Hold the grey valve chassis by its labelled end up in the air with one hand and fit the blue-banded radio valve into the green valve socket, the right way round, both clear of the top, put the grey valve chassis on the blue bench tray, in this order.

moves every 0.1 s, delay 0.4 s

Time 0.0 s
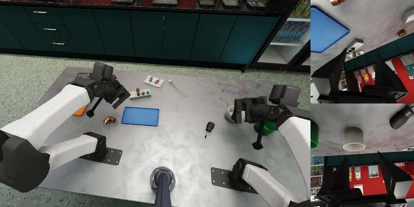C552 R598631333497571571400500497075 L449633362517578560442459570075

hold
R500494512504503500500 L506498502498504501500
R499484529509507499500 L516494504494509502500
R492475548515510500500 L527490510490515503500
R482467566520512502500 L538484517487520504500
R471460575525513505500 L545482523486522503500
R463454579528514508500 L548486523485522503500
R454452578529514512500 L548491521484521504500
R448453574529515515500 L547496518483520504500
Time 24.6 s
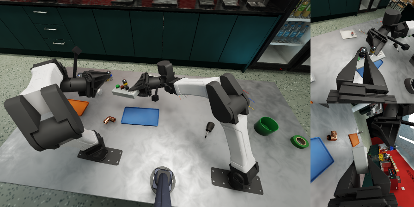C552 R470616355401514491484403519024 L451600367576544548556493418018

L499496500
hold
hold
L502504503500501496500
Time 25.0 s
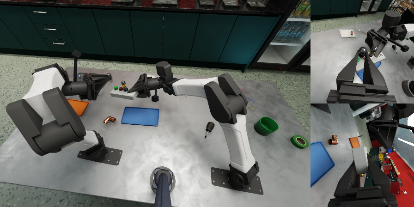C552 R469616353402513487485403520024 L451601366576542549559488420018

L503511507499503496500
L505517508498503495500
L505520507
L506517503499502496500
L505511500501501497500
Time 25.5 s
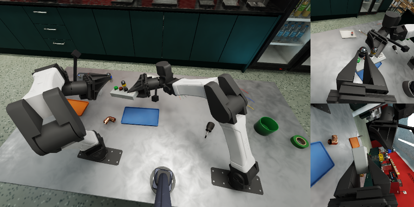C552 R469615353402513486485403520024 L451601366576541550559489420018

L504506499502501498500
L504504498
hold
hold
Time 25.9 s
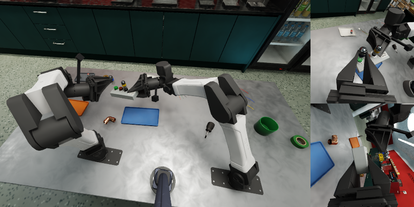C552 R469615353402513486485403520024 L452607367578541547557485419018

hold
hold
hold
L505500498501500498500
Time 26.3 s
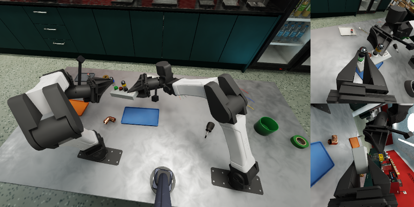C552 R469615353402513486485403520024 L452609367578541547557486419018

L506503498501500499500
L506505498
L506506498501500500500
L505507498
L504508498
L504507498500501500500
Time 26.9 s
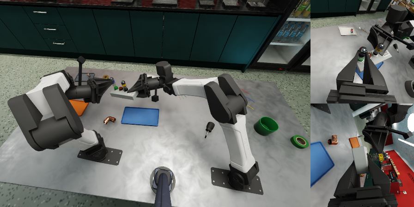C552 R469615353402513486485403520024 L452609367578541547557486419018

hold
hold
R497464495512495511500 L503519495493500503500
R498438494522494518500 L503534491487500507500
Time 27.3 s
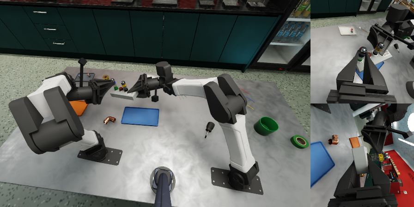C552 R469616353402513486484403520024 L453611367577541548557487419018

R501408490534493526500 L501551484479499512500
R505377484547492535500 L500569477471499517500
R511348475560491543500 L497585468463499521500
R519319465573489552500 L495600458455499526500
R529290451587488560500 L492615445447500532500
R538268438598487567500 L489627434440501537500
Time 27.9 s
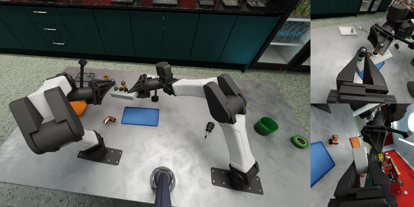C552 R469616353402513487485403520024 L453612366578542547557487419018

R540264435600487568500 L488627433440502538500
R537273437596488565500 L488623436442502537500
R525311454577490554500 L492603452453501530500
R500501500499500499500 L500500500500500500500
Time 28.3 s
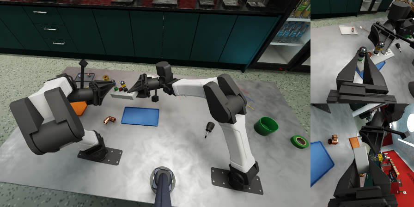C552 R469614353402511487486403518024 L454614366578543546557485419018

hold
hold
hold
hold
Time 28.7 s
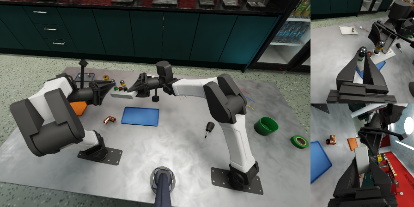C552 R469612353401509486489402514026 L454614366577544546557484419018

R495472496507495509500 L495518494489498506500
R492457492510491515500 L490525490483495509500
R488453491509489518500 L485528489478492510500
R485454491508487519500 L481529488476489511500
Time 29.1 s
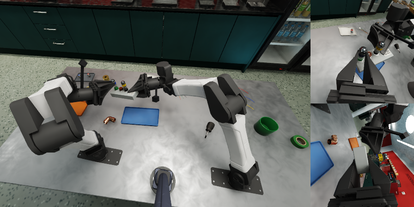C552 R469615353402511486486403519024 L454612366578540548557486419018

R484456491508487520500 L480528488476489511500
R485457490508487520500 L480527487476488511500
R486458490508489519500 L481527487477489510500
R487460490509490518500 L481527487477489509500
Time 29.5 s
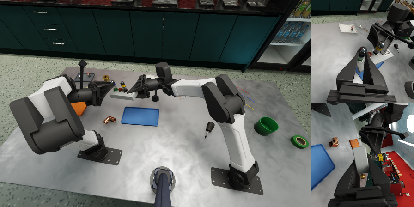C552 R468616352402510483486404523024 L452613365576544548559482422018

R488461491510492517500 L483525488480490508500
R489462493512494516500 L485523490482492507500
L488521491484494507500
R494460494515497515500
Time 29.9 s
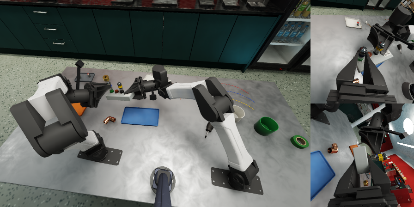C552 R464617352403503475489406531024 L448615364570551549567477429018

hold
hold
R498431498526503522500 L493532486482497508500
R501402502535507530500 L494544479475498510500
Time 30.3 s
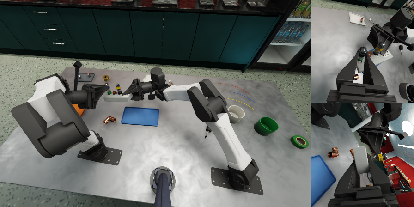C552 R463619351404500471489407535024 L445616363567555550570474434018

R506371503545511539500 L494558468467499513500
R512340501554515548500 L493573456458500517500
R521311497563519558500 L494586443450502520500
R529283490571522567500 L494598429441504523500
R539258480579524576500 L494608415434506526500
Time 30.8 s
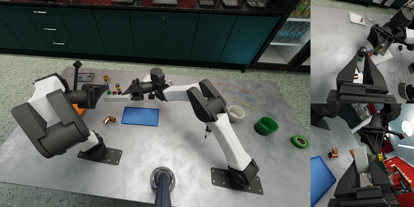C552 R462618351404499470490407536024 L445616363567556549570473434018

R548238471584527583500 L493615402428509529500
R551237469584527584500 L493614400428510530500
R549250469580526580500 L493612403431510530500
R500502500499500499500 L500500500501500501500
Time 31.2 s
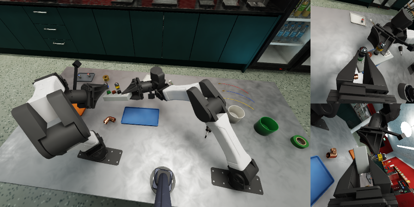C552 R463616353404498472492406534025 L446615363568556548570471435018

R500501500499500499500 L500499500502501501500
R500501500499500499500
L501507499
hold
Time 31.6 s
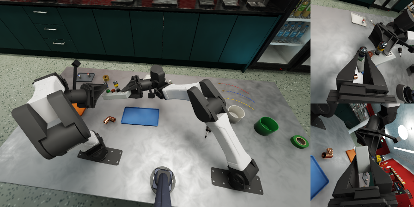C552 R463612353404496472496404529028 L445616363568556547571467437018

L502510496495501500510
hold
hold
hold
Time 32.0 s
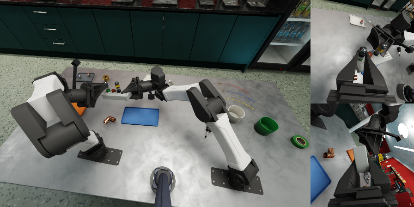C552 R462616352404497472494406532024 L445613364568554550571471435018

L501504494
R501483503 L497495492498502499500
R509481506508502503500 L491490493499504502500
R523477510511503503500 L482489500502507509500
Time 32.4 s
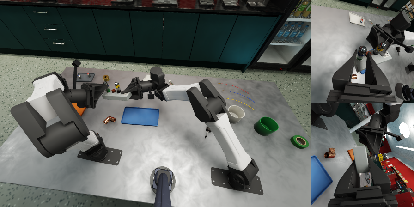C552 R462617352404498472492406534024 L445614364568554549571470436028

R540478515512506501500 L478493510505511515500
R558483519512509498500 L482504519509515520500
R569488518511510496500 L488518524510519522500
R572493513511510496500 L495530527511521524500
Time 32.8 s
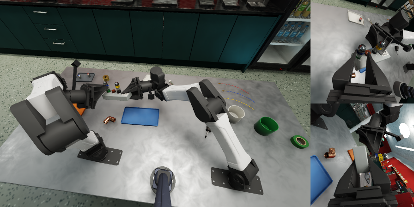C552 R462617352404498471492406533024 L445614363569554548570468436028

R567500503510508495500 L501535527512523524540
R559506491508506495500 L505536525513524524540
R550508482508504495500 L509533520512524523536
R543506477508502495500 L513529514512524522500
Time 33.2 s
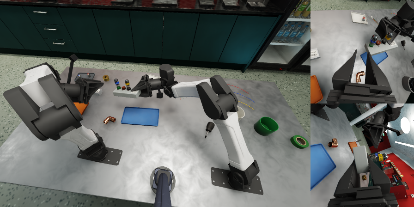C552 R476617358402503481491405529024 L439613367567560544565480427028

R534501473510501496500 L519521504510525520500
R525497471512499497500 L524511492509526519500
R516495468513497497500 L527504481507526517500
R508495465513495498500 L529499472506527516500
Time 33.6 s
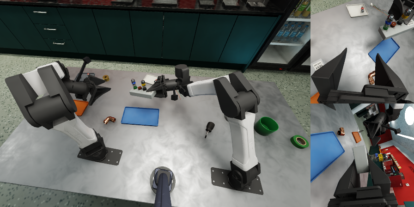C552 R493622359401511491487405528024 L443622372565568534550495413075

R500495464513494498500 L530493462505527515500
R494494462513492499500 L530488453504528514500
R488493460513491499500 L529487444502528512500
R483491458513489500500 L527490434499528511500
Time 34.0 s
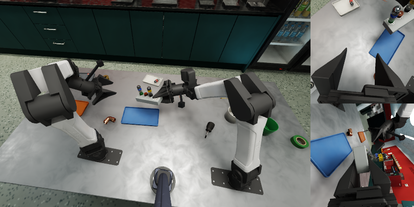C552 R499624352402516491483404522024 L450627371562575524529506404075

R482489458513489501500 L524493429497528510500
R482488461512489501500 L520496429497526509500
R484487464512490502500 L516501433496524508500
R486487468510491502500 L512506442497520507500
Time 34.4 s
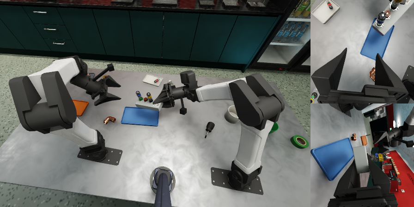C552 R499625344402518488480403515024 L459624362559579514507512401075

R489488474509493502500 L509511455498516506500
R493489480 L507515470499510505500
R496490486 L505516483500506504500
hold
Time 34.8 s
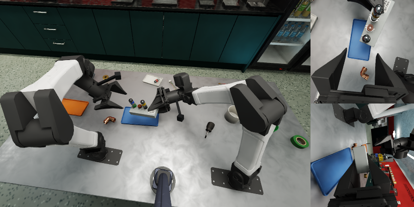C552 R493624334404520479479402504024 L466621345555583502483513402075

R500491493504499501500 L500510498
hold
hold
hold
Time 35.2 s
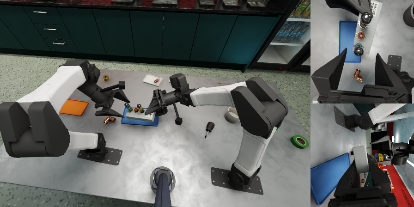C552 R490623328405520474480402499024 L469624334552585493470511405075

hold
L504508501503499499500
L509512503505499497500
L511518503
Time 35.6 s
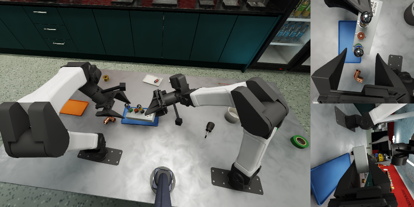C552 R490623328406521475479402499024 L469625335551586493469511406075

L511521502502500497500
L510518502
L508515502500499497500
L506510501
hold
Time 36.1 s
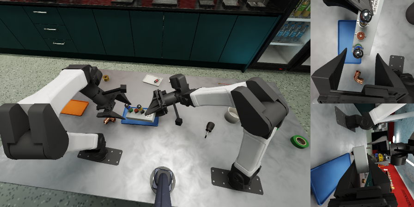C552 R490623328406521474479402499024 L470627334551586495469513406075

hold
L505502500499500498500
hold
L504501499498500498460
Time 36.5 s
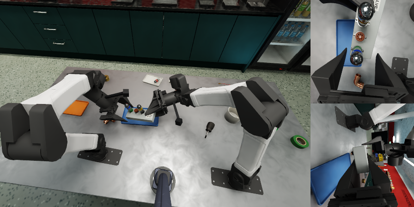C552 R490623328406521474479402499024 L472632334552585495469514406075

L504501499498500498460
L503501499498500498460
L503501498498500498490
L503501498498500498490
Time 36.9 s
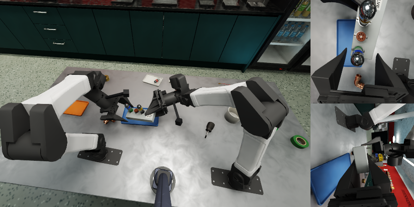C552 R490623328406521474479402499024 L472632335552585496469515406075

L503501498498500498490
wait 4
R500491496503500502538 L504499498498500497500
R500494496503500501500 L506498499498500496500
L506497499
R502495497
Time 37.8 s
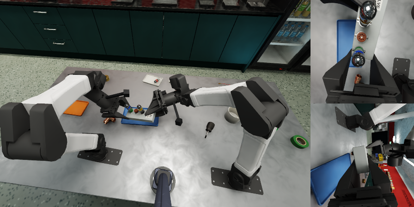C552 R490623327406521474479402499024 L472633335552585496469515406050

R514491499503499501500
R528485503503497502500
R542482507503497503500 L505498500499499497500
R554478511503498504500 L504499502500499498500
R562477520505503504500 L502502507500497500500
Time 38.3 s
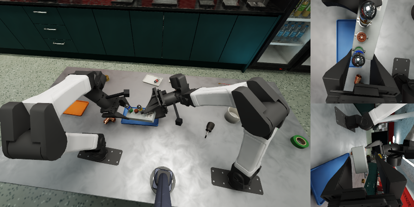C552 R490623327406521474479402498062 L472633335552585496469514406050

R567478524506507504500 L501505513501496502500
R572483524506512503500 L500508518501495504500
R575489523504517502500 L500510522501494506500
R577493521504520501500 L500512524500494507500
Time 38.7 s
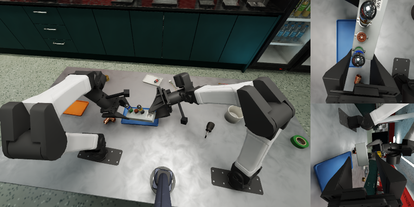C552 R498622330406522475478402498062 L472633335552585496469514406050

R577497518503522501500 L500512525500493507500
R577501513501524500500 L499512526500492508500
R576503512500525499500 L498511527500491508500
R576502513499525499500 L497509527501490508500
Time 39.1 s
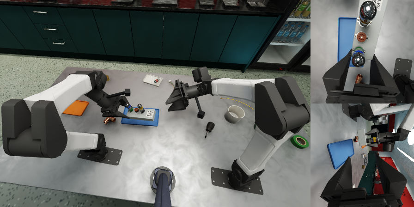C552 R514620338403522486478402497062 L472634337551586497471513405050

R576499515498525500500 L496508527500489509500
R575497515496524502500 L495506525500488509500
R573496514494523504500 L494505522499488509500
R565495511494520506500 L494506519500489508500
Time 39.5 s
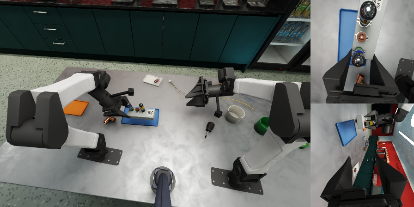C552 R537620347403523510477403500062 L471639341544589496475508404050

R556493511495517506500 L494508515499490507500
R543494509496512506500 L495512510499493505500
R531495507498508505500 L497515505498495504500
L499513503
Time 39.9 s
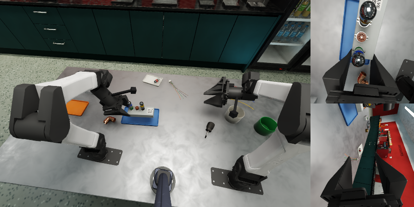C552 R562622353411525537477403510062 L469643345536593496483503401050

R510495503500502504500 L500511500
hold
R503495502 L501505500
hold
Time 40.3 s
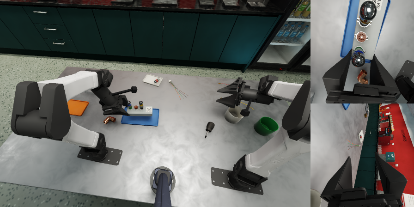C552 R576621356417525550482403518062 L467645347531595497490500401050

hold
L505509503502501498500
L508515505503502496500
L508521504
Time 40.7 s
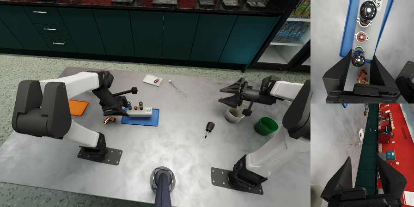C552 R579621356418524551483403519062 L467647347530595496492499400050

L508524503
L508521502502501496500
L507517502502501496500
L507513501501500496500
L506511500500500496500
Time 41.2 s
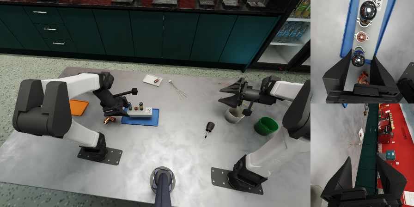C552 R579621356418524551483403519062 L467649348530595497492500400050

L505509499499500497500
L503508498499500498500
L502506497499500499500
hold
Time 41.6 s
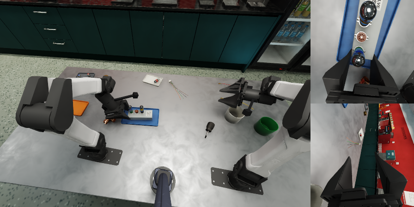C552 R579621356418524551483403519062 L467655348530595497491500400050

hold
L502506497499500499517
hold
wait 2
L502493496498500499500
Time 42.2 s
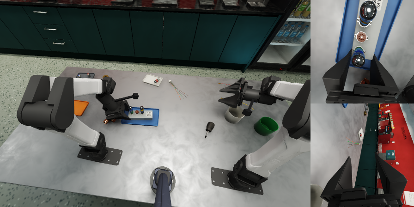C552 R579621356418524551483403519062 L467657348530595497491500400050

L502475492496500499500
L502454490495500499509
L502432491496499498500
L502418497500499497500
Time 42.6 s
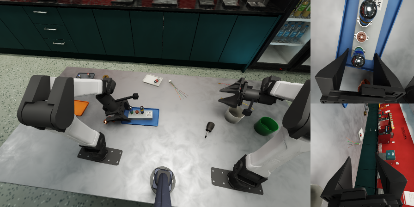C552 R579621356418524551483403519062 L467657348530595498491500400067

L502417496502500496500
L501427493503500494500
L501440492506501492500
L501455494508501491500
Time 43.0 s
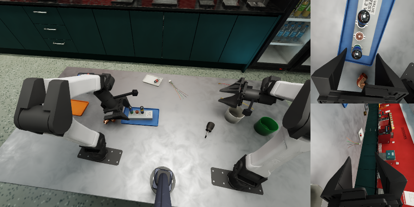C552 R579621356418524551483403519062 L467651347530595495491498400075

L501468498509501492500
L502478501509501493500
hold
hold
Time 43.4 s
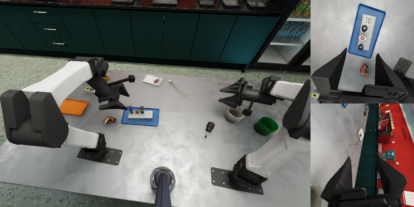C552 R579621356418524551483403519062 L468629350533594503492506401075

hold
hold
hold
hold
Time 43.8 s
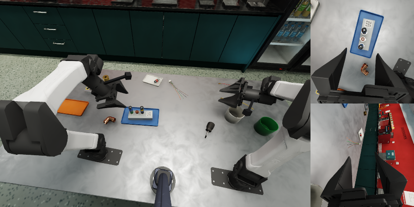C552 R579621356418524551483403519062 L467623349538592509493513401075

hold
hold
hold
hold
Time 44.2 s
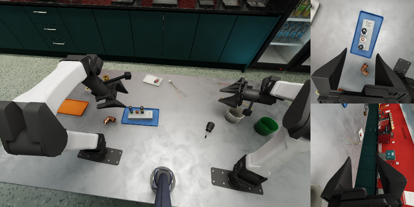C552 R579621356418524551483403519062 L467623349538592510493513401075

hold
hold
hold
hold
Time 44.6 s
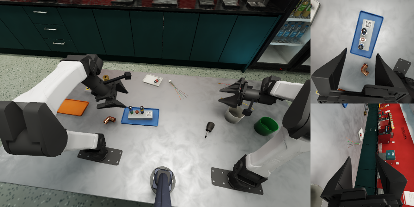C552 R579621356418524551483403519062 L467623349538592510493513401075

done
